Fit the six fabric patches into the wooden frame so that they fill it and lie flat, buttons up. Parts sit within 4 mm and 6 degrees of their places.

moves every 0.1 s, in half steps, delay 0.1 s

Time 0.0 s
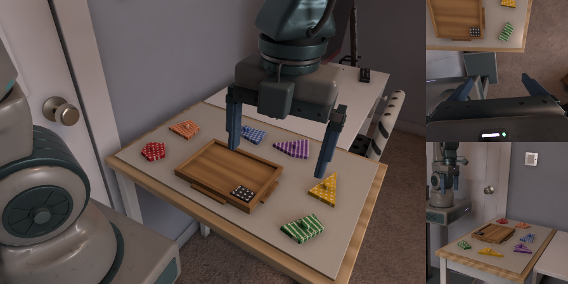C536 R519563325500600501587500451110e442465306

hold
R501500501500502500500
R503502506500504500493
R510508521500514500500
R518514542500526500493
R529524565500542500500
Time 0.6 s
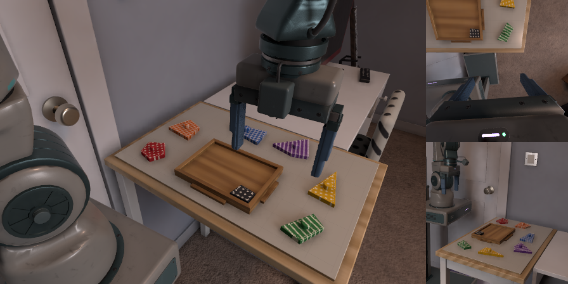C536 R520564327500600501585500448103e443465307

R537534583500554500492
R543544594500562500500
R544550598500564500490
R544552598500566500500
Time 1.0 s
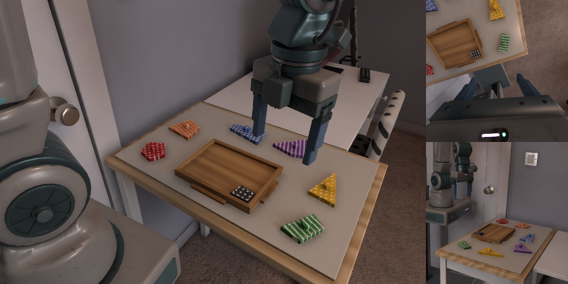C536 R527570343500600500561500421088e455466318

R543552600501566499491
R544552601501566499500
R545552600501566499491
R545552600500568500500
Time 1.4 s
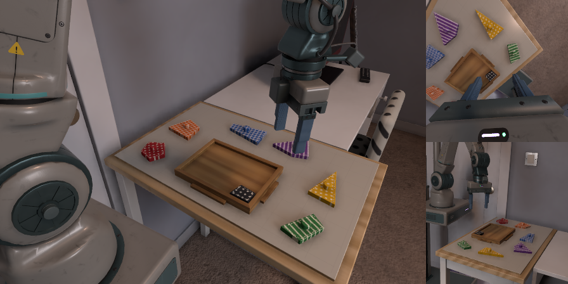C536 R536581364500600500519500402069e469472336

R545552600501568501492
R545552600501566499500
R545552600501566499494
R544552598500566500500
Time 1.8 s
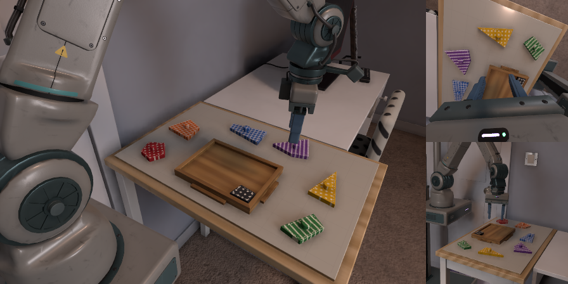C536 R545592384500600500472500404052e479483354

R545552597500566500496
R542552588500562500500
R538550579501554499500
R528548558501540499500
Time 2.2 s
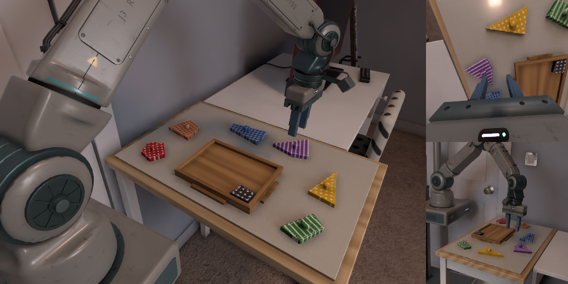C536 R554603404499600500432499427042e486499371

R518544536501524499500
R509536517500512500500
R503526506
R501516501
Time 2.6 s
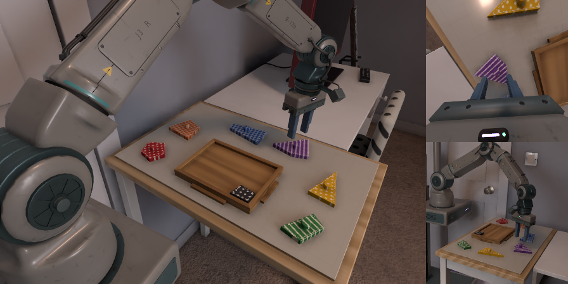C536 R557612413500600500418500442042e489510378

R501508499501500499500
R501504499
hold
hold
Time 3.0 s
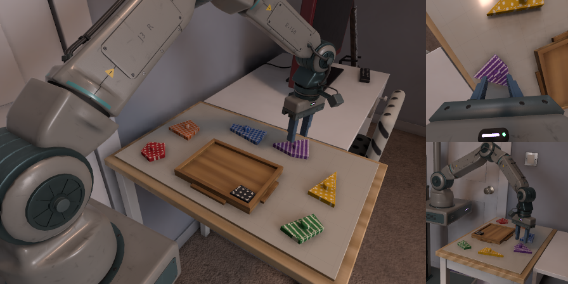C536 R558615414500600500418500443042e490511379

R500502500
R501516496
R503532494500500497500
R501536496
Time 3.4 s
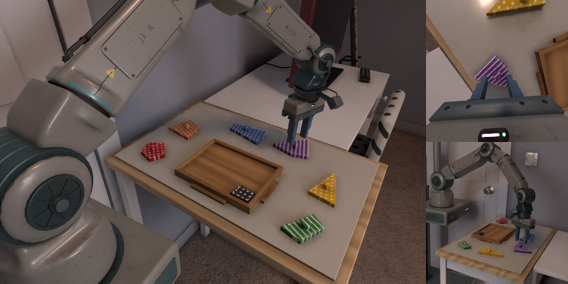C536 R558617413500600500418500443042e490512379

R500528500
R500518500
R500512500500500500471
hold
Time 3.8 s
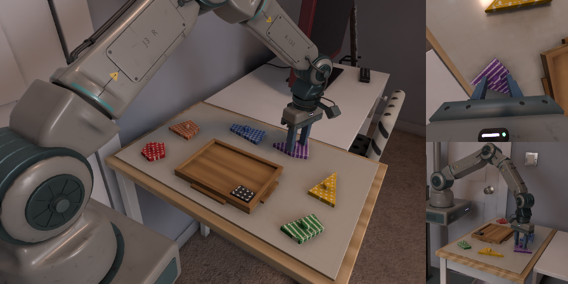C536 R558622413501600500418501443039e491515380

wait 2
R500500500
R497492500500496500500
R493480499500490500500
R483464497501476499500
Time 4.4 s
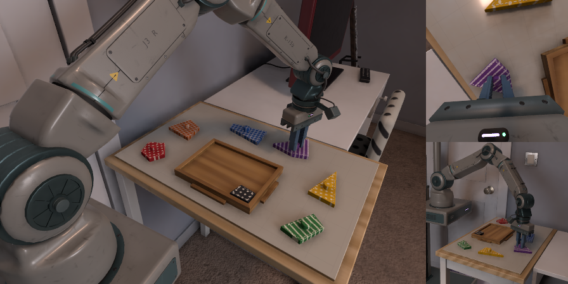C536 R558622413501600500419501442018e491515380

R472458495501458499500
R459462494500440500500
R448474494499426501500
R443486492500416500500
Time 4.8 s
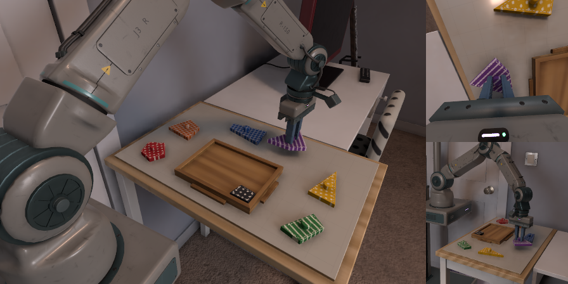C536 R552615412502600501438502422018e488506376

R440494492500414500500
R440498492499414499500
R440500492499414499500
R440500492500414500500
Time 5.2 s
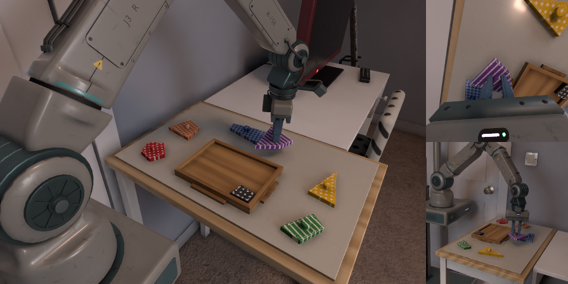C536 R540613410502600501493501400018e484498370

R440500492499414501500
R442500494499412501500
R440500492500412500500
R442498491500414500500
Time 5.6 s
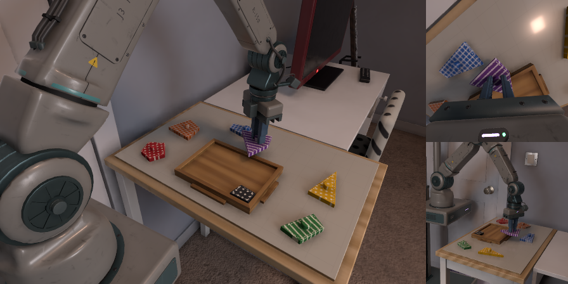C536 R528613409501600501553500415018e482492365

R440498492500414500500
R441500495499414499500
R440500492500416500500
R443500492500418500500
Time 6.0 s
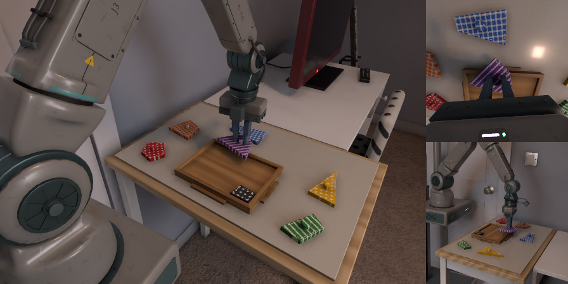C536 R516613407501600501592499462018e481488360

R449500492500424500500
R457502495500438500500
R469502498500456500500
R483502497500474500500
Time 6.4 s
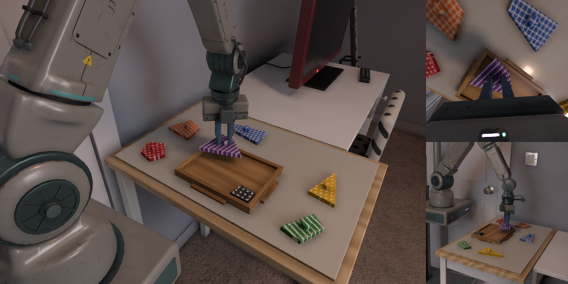C536 R505614406501600501599499514018e480485357

R493504499
R497506500
R500504500500500500500
R500502500
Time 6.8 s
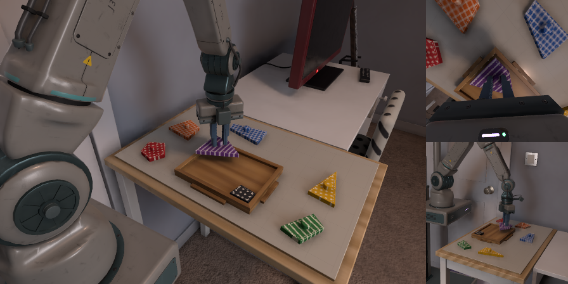C536 R503614405501600501597499525018e480485357

hold
R500500500
hold
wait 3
R500504503497500500500
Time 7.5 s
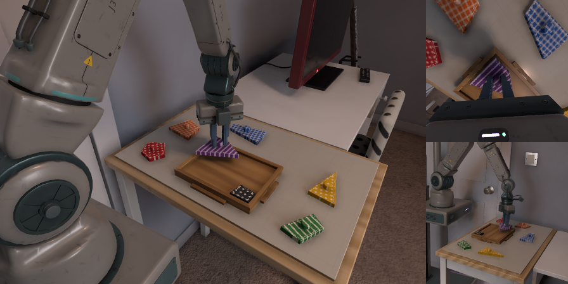C536 R503615405501600501597499526018e480485357

R500508506496500501500
R499514504
R499516501
R499516501
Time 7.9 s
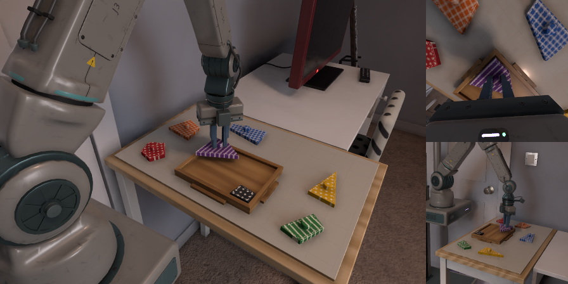C536 R503617406500600499597500526018e481487359

R500514503
R500512503
R500508503
hold
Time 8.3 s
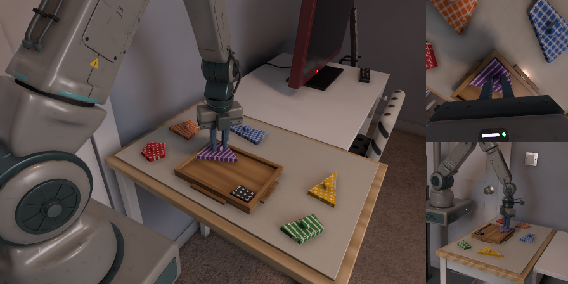C536 R503620407500600499597500526018e482488360

R500500500
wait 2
R500500500500502500513
hold
R500500500500500500500
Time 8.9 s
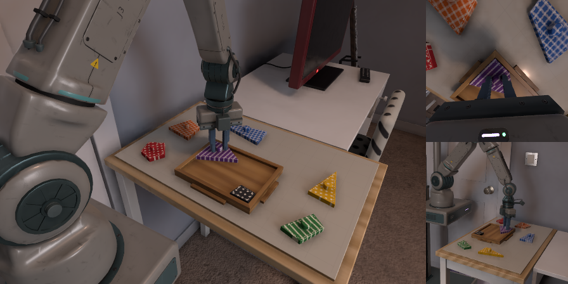C536 R503620407500600500597500525031e482489361

hold
R500498500
R500490500
R500482500
R499474501500502500500
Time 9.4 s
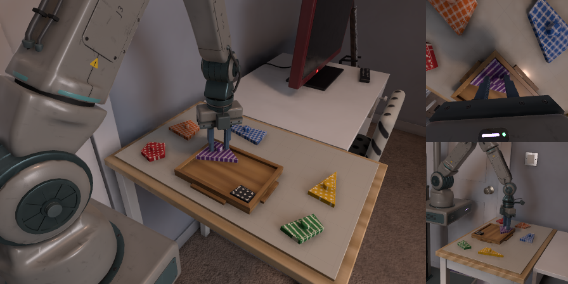C536 R503619407500600500597500525031e481488361

R496472504500504500500
R488478519500516500500
R474488536500530500511
R457496559500550500500
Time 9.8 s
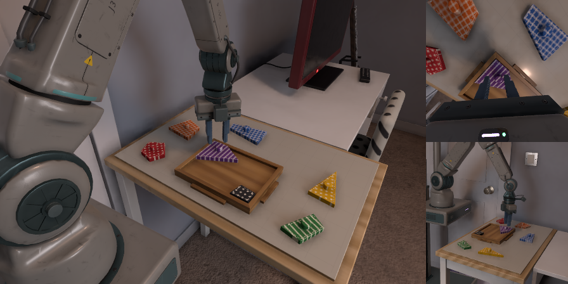C536 R501614409500600500598500517031e479486359

R445498574500566500500
R436500586500576500500
R432500590501580499500
R436502586501576499500
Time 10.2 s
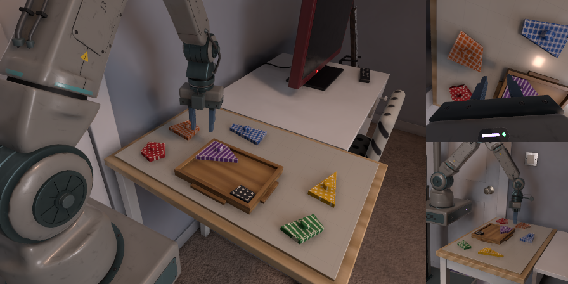C536 R489613425500600500596500471042e470488368

R443504576500568500500
R458510557500552500500
R472512537500534500500
R486510517500516500500
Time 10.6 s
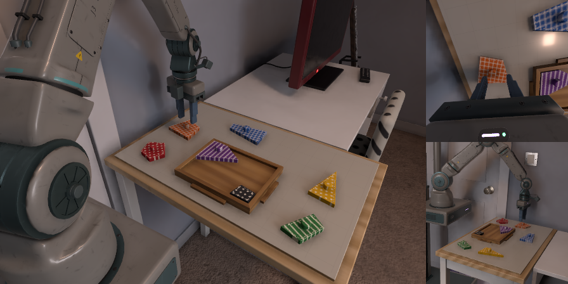C536 R478615439501600500574500433042e459494378

R497506506501506501500
hold
hold
hold
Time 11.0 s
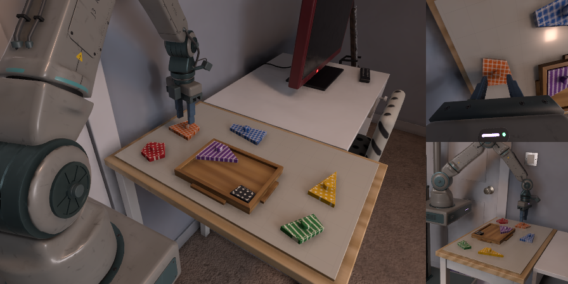C536 R477616440500600500571500430042e458496380

R501516501501500499500
R504530504
R503532503
R501524501
R500516500
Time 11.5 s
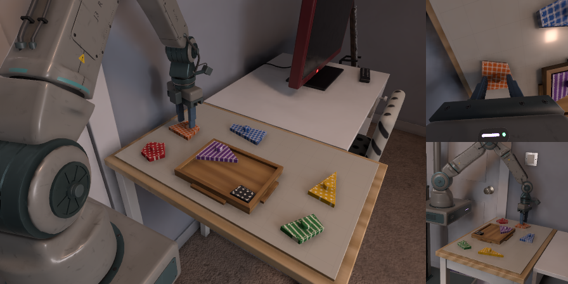C536 R478620441501600501571500429042e458498382

R500512500500500500471
hold
hold
hold
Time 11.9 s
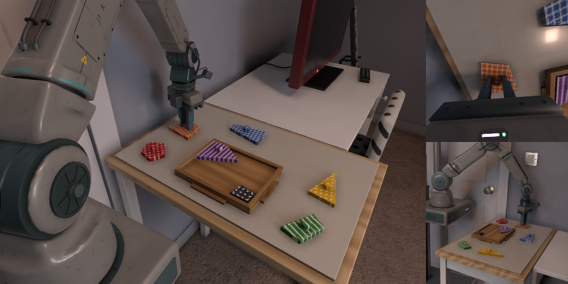C536 R478623441501600501571500429018e459500383

R500498500
R500488497500496500494
R503476491500490500500
R507462476500474500500
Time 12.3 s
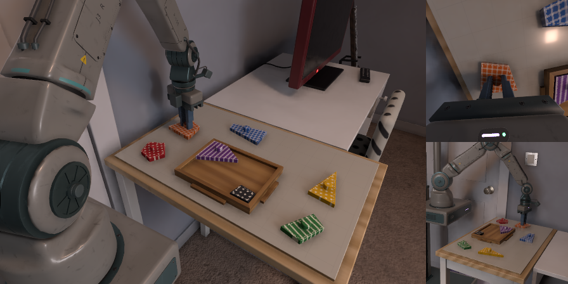C536 R478622441501600501572500431018e459499383

R511452460500458500500
R516450440500438500500
R520458428500422500500
R521474420499414499500
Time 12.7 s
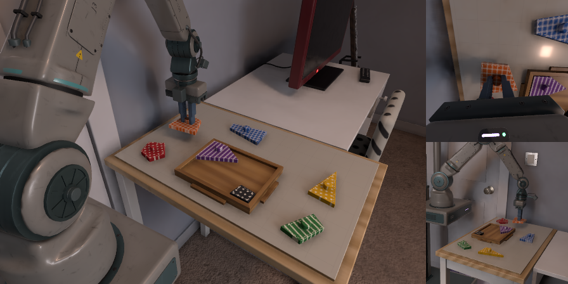C536 R480612431500600501592500460018e462491374

R521488418499412499500
R520498416497410500500
R521500418499410501500
R521500418500412500500
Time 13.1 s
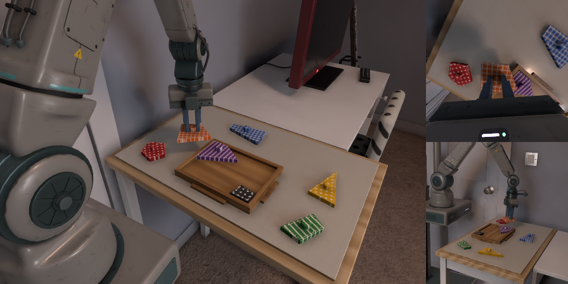C536 R485610414500600501598499522018e469483362

R521498418500412500500
R521498420499414499500
R520502428499420499500
R515506442500436500500
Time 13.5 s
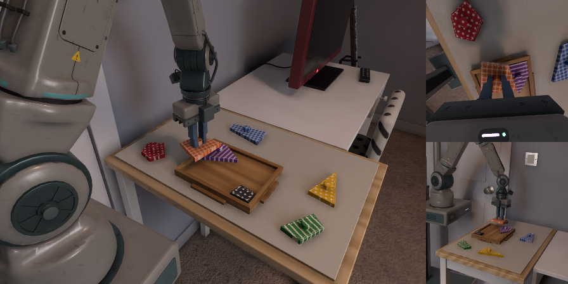C536 R489610398501600501567499574018e475479350

R511510457499454501500
R505514477499474501500
R503518491499488499500
R501516499
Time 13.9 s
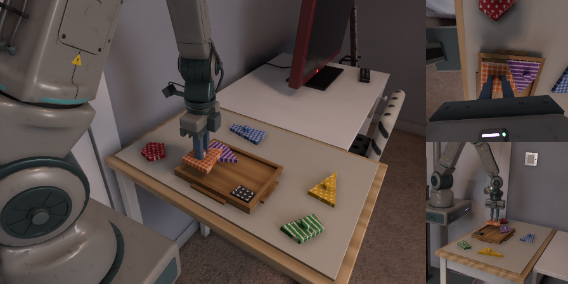C536 R491612390500600500543500590018e479479345

R501512499500500500500
hold
hold
hold
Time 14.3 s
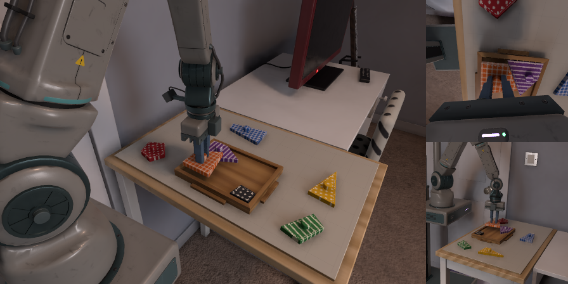C536 R492615390500600500542500591018e480480346

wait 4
R496506501
R494512500499500499500
R496516501
R499516501
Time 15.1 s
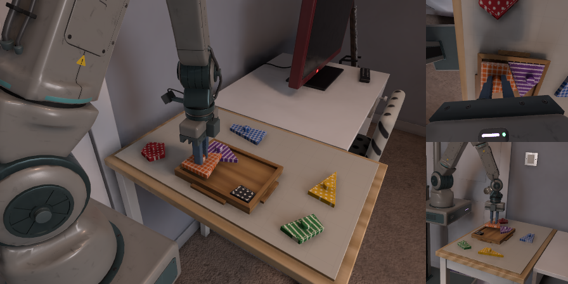C536 R491616390501600500542500591018e480480348

R496516501
R496516501
R496512501
R499508501
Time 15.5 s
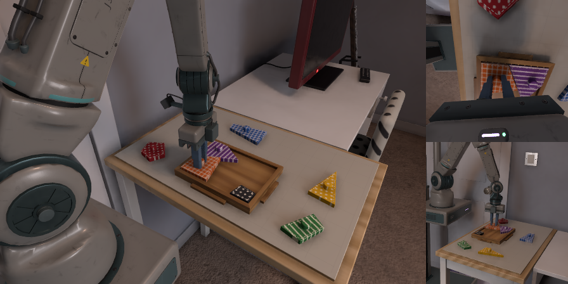C536 R490620390501600499542500591018e480482351

hold
hold
R500500500500500500513
hold
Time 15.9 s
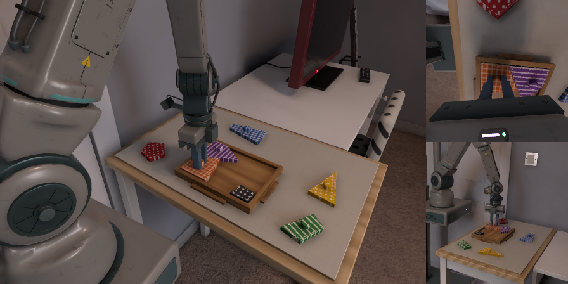C536 R490620390501600500542500591018e480483352

hold
hold
R500498500
R500492500
R500482500
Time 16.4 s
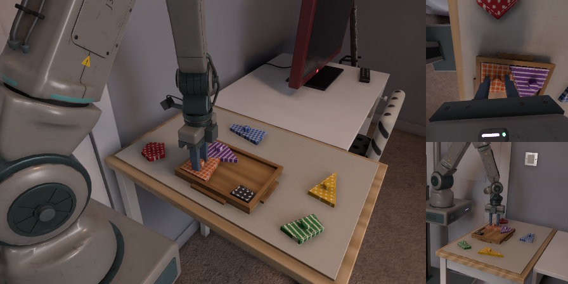C536 R490620390501600500542500591031e480483352

R501474499
R506470494500502500500
R520476483500508500500
R538486470500516500511
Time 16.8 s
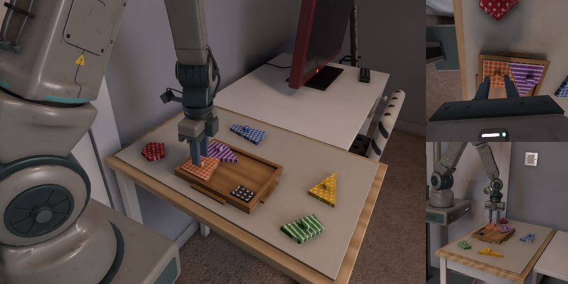C536 R491615390501600500543500590031e479480348

R560494450500528500500
R580498435500536500500
R591500424501540501500
R596500421501544501500
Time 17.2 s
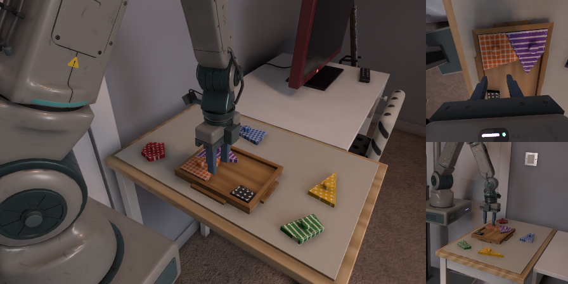C536 R504613379501600500561500579042e482479341

R599500418500544500500
R599500418500544500500
R598500419500544500500
R596500421500544500500
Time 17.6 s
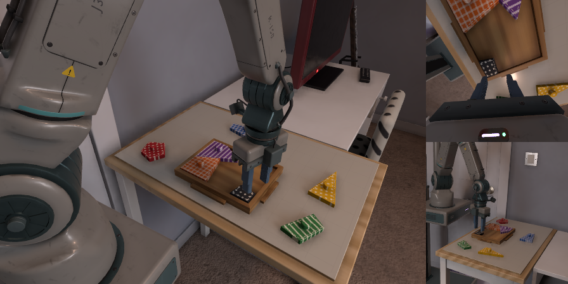C536 R525613362500600501583500556042e489480331

R591502426500540500500
R581504434500536500500
R560508450499526499500
R539510468499518499500
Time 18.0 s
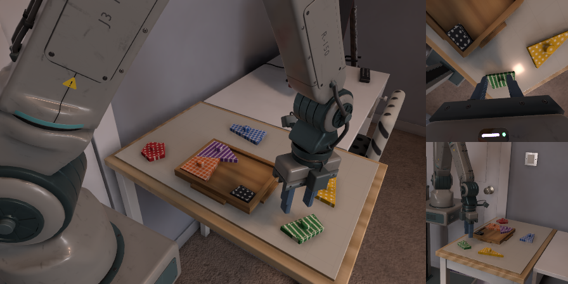C536 R543614347500600501595500532042e497483324

R520508486
R508506494
R500504500500500500500
hold
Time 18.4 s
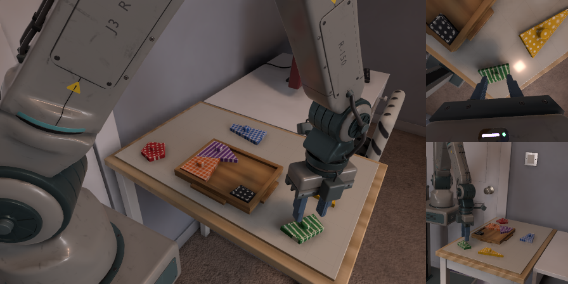C536 R547616344500600500596500526042e500485323

hold
hold
R497516497
R496530493503500500500
R497534494
